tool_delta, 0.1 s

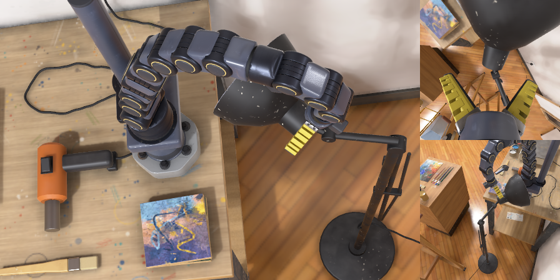R 27 1168 439, -21 96 20, 58 -4 81, 88. Camera 2437, -12 94 33, 99 13 0

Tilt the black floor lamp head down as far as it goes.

R499507519499511512499
